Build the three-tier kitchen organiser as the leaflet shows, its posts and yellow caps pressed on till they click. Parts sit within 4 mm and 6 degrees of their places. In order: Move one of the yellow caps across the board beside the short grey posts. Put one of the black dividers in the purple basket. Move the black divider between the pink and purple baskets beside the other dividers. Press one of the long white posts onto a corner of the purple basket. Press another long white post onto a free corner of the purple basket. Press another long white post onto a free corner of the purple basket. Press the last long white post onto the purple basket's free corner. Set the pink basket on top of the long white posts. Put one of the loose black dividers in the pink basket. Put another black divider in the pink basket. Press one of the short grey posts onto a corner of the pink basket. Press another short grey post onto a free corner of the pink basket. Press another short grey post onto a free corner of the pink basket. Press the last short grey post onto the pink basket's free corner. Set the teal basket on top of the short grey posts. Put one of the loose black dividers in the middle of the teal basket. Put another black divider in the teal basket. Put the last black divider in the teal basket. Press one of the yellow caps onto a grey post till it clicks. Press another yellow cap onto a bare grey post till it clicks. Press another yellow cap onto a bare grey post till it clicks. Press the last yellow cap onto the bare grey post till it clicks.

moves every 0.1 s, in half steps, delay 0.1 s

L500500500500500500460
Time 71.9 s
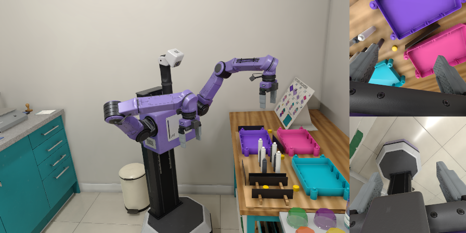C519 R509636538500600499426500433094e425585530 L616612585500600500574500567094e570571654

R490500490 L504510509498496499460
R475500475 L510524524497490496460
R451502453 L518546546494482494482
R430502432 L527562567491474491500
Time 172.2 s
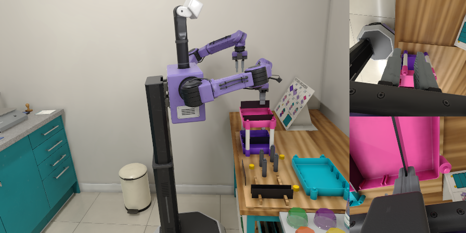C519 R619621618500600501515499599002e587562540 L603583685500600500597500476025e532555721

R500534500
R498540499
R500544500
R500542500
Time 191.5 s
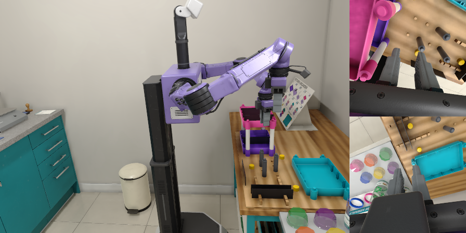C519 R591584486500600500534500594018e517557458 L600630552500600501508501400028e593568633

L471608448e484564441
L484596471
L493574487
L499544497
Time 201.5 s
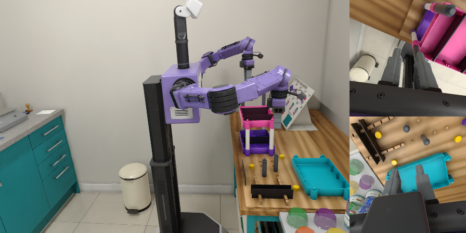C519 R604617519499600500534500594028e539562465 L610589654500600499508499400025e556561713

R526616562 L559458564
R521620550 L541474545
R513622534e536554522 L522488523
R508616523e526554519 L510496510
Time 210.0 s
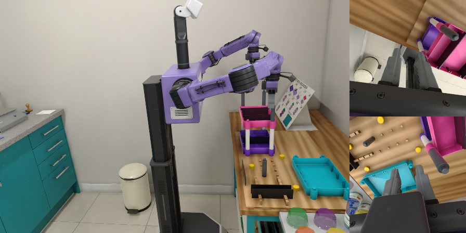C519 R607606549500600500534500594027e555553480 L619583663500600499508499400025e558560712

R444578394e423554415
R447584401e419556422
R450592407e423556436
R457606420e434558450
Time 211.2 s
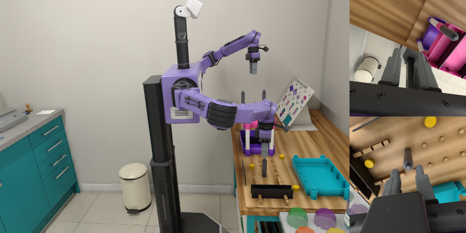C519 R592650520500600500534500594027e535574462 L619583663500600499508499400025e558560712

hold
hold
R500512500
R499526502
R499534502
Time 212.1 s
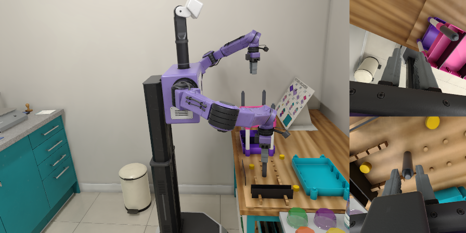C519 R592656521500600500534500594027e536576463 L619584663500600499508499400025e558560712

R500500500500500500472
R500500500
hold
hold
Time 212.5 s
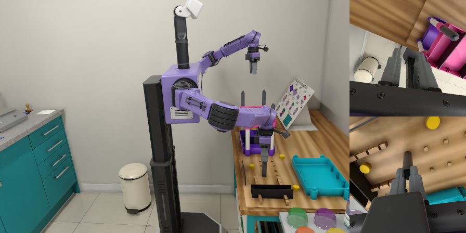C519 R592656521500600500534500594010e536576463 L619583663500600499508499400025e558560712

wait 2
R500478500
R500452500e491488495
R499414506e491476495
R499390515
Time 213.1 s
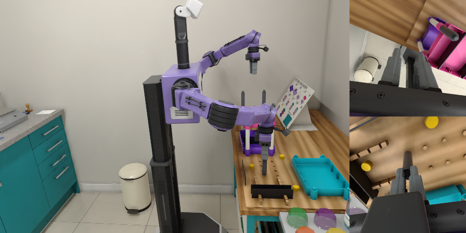C519 R592650521500600500534500594010e535574462 L619584663500600499508499400025e558561712

R496376532
R493374546
R493380564
R491390579e545448531
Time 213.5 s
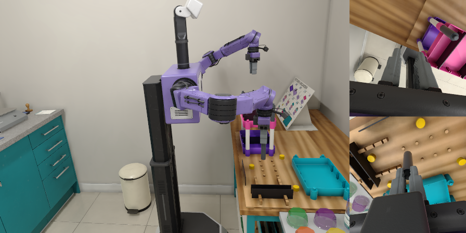C519 R591630527500600500534500594010e537566463 L619583663500600499508499400025e558560712

R489402592
R488414603
R486422610
R487428616
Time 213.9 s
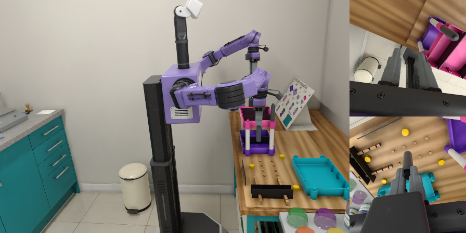C519 R590615543500600500534500594010e546557471 L619583663500600499508500400025e558560712

R485430619e563442577
R486432618e557444583
R486434613e550448584
R487440604e540450581
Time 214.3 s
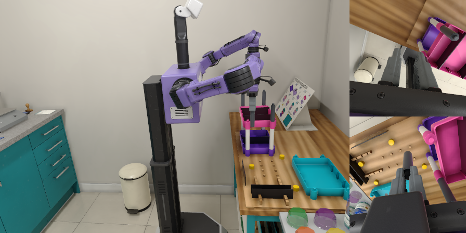C519 R587604562500600499534501594010e556547484 L619584663500600499508499400025e558560712

R488466580
R492490553
R496506525
hold
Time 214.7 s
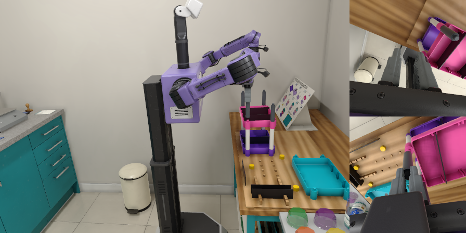C519 R586600573500600500534500594010e560542493 L619584664500600499508499400025e558560712

hold
hold
hold
hold
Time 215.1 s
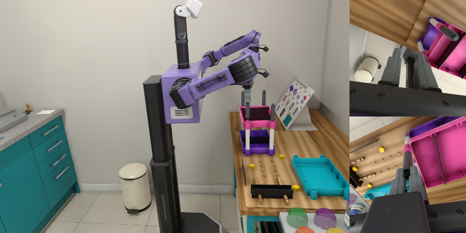C519 R586600573500600500534500594010e560543493 L619583663500600499508499400025e558560712

R503508499
R504516497
R504520497
R503520499
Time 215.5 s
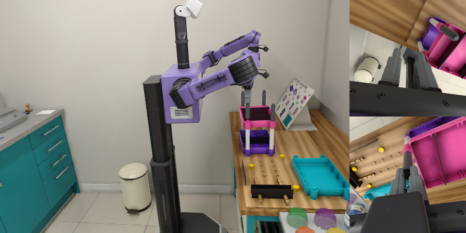C519 R586602573500600500534500594010e561544493 L619584663500600499508499400025e558560712

R501518498
R500518500
R500522500
R500526500
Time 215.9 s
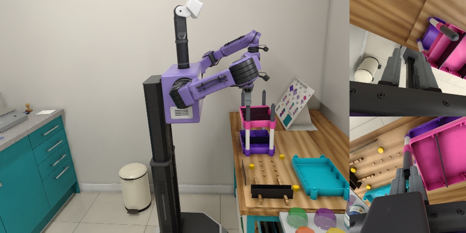C519 R586605573500600500534500594010e561545493 L619584663500600499508499400025e558560712

R500528500
R498526499
R499528497
R501524498
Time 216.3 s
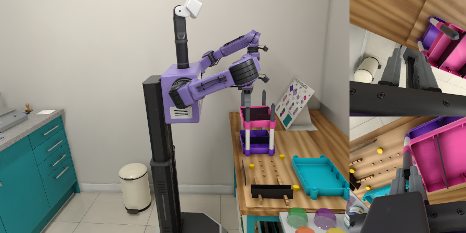C519 R586606573501600500534500594010e562545493 L618583663500600499508499400025e558560712

R503516499
R503506499e503508499
R501496498e500504500
R501488498
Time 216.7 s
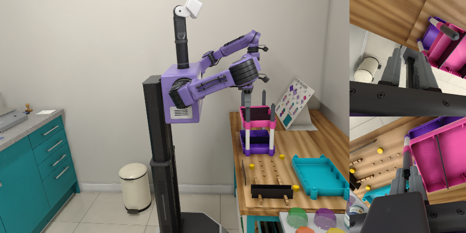C519 R586606573500600500534500594010e562546493 L618584663500600499508499400025e558560712

R501486498
hold
hold
hold
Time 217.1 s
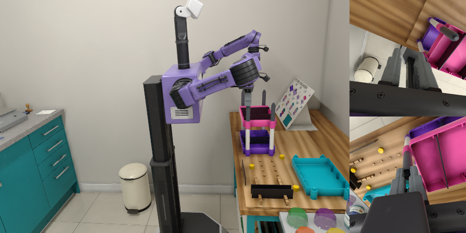C519 R587605573499600500534501594010e561545493 L619584664500600499508499400025e558560712

hold
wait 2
R498502499
R498506499501502498514
R498508499
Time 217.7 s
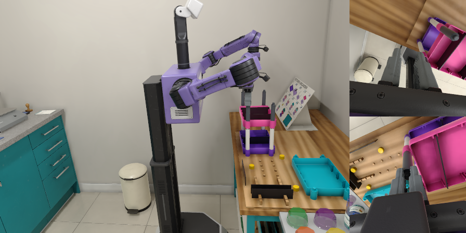C519 R586605573500600500534500594010e561545493 L619584663500600499508499400025e558560712

hold
R500504500500500500500
R500496500
R501474498
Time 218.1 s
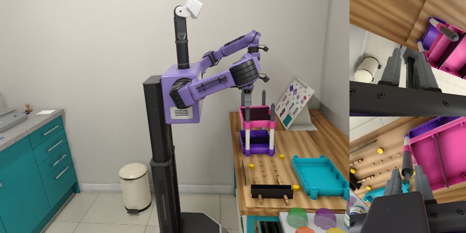C519 R586606573500600500534500594024e561546493 L619584663500600499508499400025e558560712

R505452491500502500500
R523448467500514500500
R541462438500530500500e472490467
R558496411500542500500
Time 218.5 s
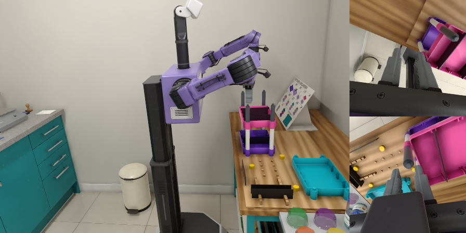C519 R589599569500600500540500592024e558542491 L618583664500600499508499400025e558560712

R568526396500548500500
R571548390500550500500
R571554390500550500500
R570556392498552499500e478538456
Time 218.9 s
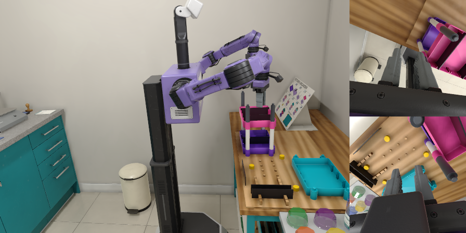C519 R599603554500600501561500579024e555545484 L619583663500600499508499400025e558560712

R570554392498552499500e482538463
R570556392497552501500e487538470
R571556390500550500500
R570558392500550500500
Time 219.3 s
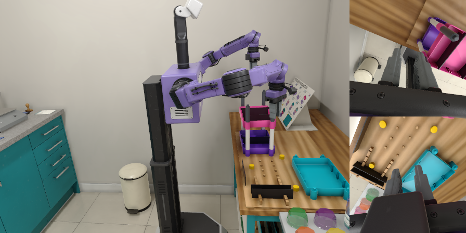C519 R612613534500600500583500556024e551552476 L619583663500600499508499400025e558560712

R568558396498550499500
R564562403498550499500
R558570411498550499500
R551580423498552499500e510542499
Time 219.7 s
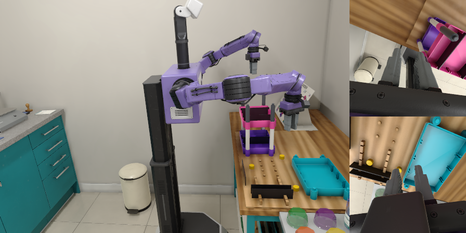C519 R622623518499600500595501530024e551557475 L619583663500600499508499400025e558560712

R541592438498552499500e514544503
R527608458498552499500e519546508
R517624477499550497500e518546510
R507632492499544497500e522548514
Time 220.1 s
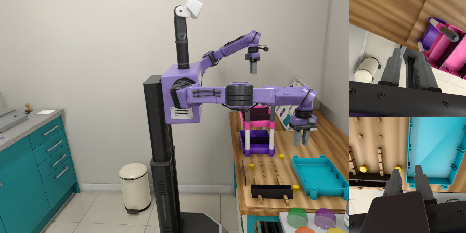C519 R628640509499600500600501501024e554564476 L619583663500600499508499400025e558560712

R503630499501536498500e521550516
R501610503500524500500e519546515
R499582502e511536513
R500548504e505522507
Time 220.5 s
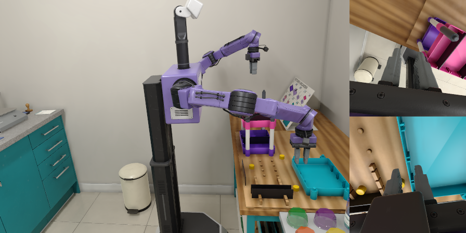C519 R628659509499600500599501484024e557572478 L619583663500600499508499400025e558560712

R499522502e502510501
hold
hold
hold
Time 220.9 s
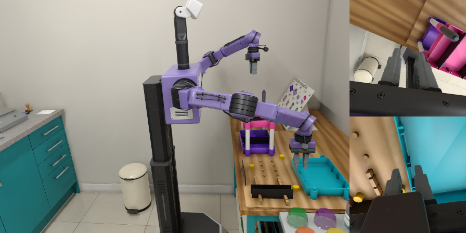C519 R628662509499600500599501484024e557573479 L619583663500600499509499400025e558561712

hold
R501514503
R503528504501498498500
R501542503
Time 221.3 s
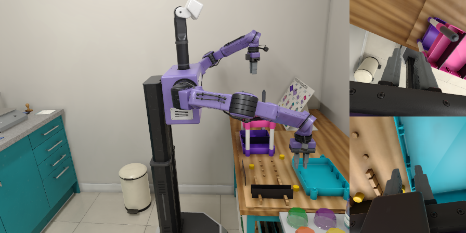C519 R628663509499600500599501484024e558574479 L619583663500600499508499400025e558561712

R502548501
R500546500
R500540500
R499526502
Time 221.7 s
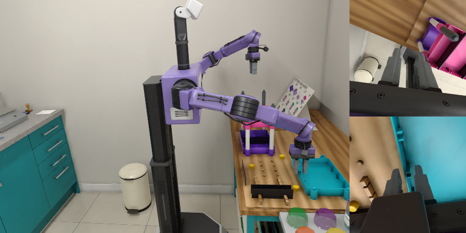C519 R628671509500600500599500485024e559578481 L619583663500600499508499400025e558561712

R500512500
hold
R500500500498500499475
hold
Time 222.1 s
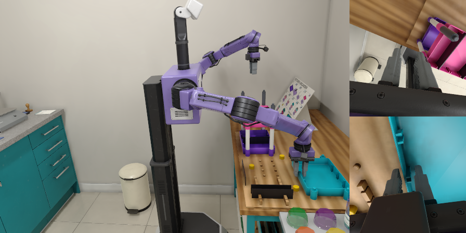C519 R628672509500600500599500485011e559578481 L619583663500600499508499400025e558561712

hold
hold
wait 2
R500474500e491494491
R500446500
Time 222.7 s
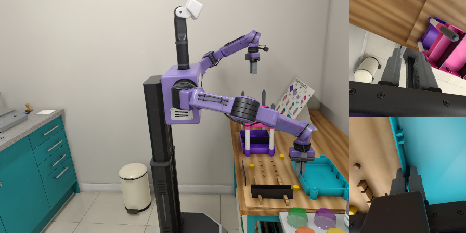C519 R628672509500600500599500485009e559578481 L619583663500600499508499400025e558561712

R500404500
R500376500
R499356502
R499352502e475434479
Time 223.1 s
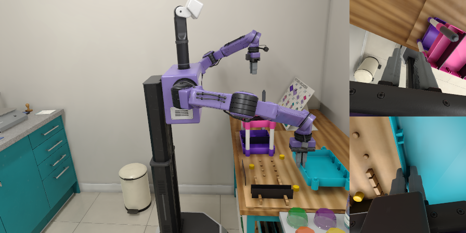C519 R628655509500600500599500485009e556570478 L619584663500600499508499400025e558561712

R500350500e480438487
R500352500e479444489
R500350500
R500350500
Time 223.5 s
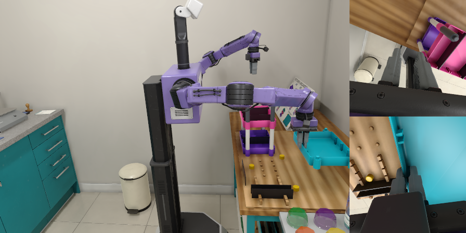C519 R628634509500600500599500485009e554562476 L619584663500600499508499400025e558561712

R501350503
R498350508e490442510
R493356526
R485362544
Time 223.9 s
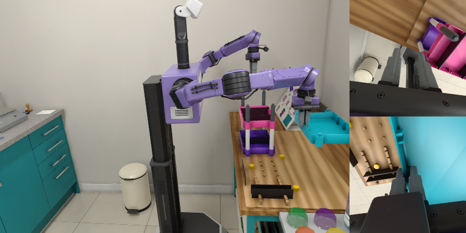C519 R628607510500600499599500484009e551550477 L619584663500600499508499400025e558560712

R476382573
R468404597500498500500
R462436620e509456539
R458462632
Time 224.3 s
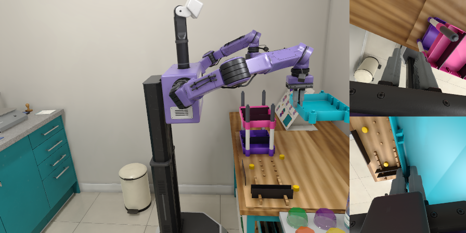C519 R624590524500600499599500485009e551540483 L619584663500600499508499400025e558560712

R457484638
R455496637
R454504639e523476554
R454506639
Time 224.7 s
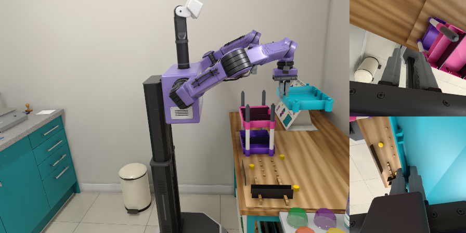C519 R617589546500600499599500485009e554535491 L619584663500600499508499400025e558560712

R454506639
R454506639
R454504639e525482580
R454504639
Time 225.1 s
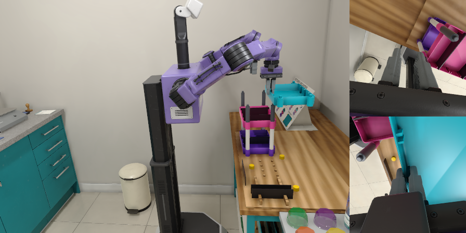C519 R609590569500600499599500485009e558531503 L619584663500600499508499400025e558560712

R454504639
R455504637
R456504635e515494599
R459506626
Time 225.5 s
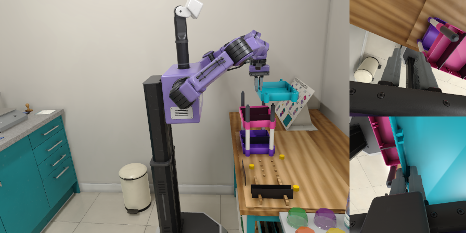C519 R602591592500600499599500485009e561529519 L619584663500600499508500400025e558560712

R469512599
R480516566
R489514533
hold
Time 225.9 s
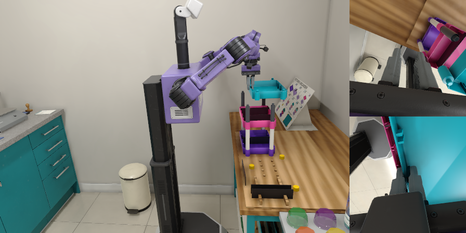C519 R597594606500600499599500485009e563530530 L619584664500600499508499400025e558560712

hold
R501498498
hold
hold
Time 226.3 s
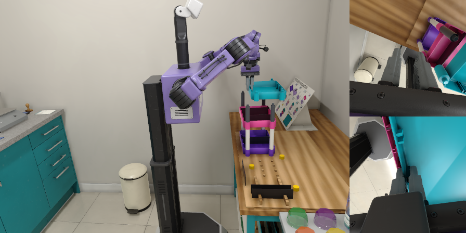C519 R597594606500600500599500485009e563530530 L619584663500600499508499400025e558560712

R483498502
R465500506
R448500508
R443502508
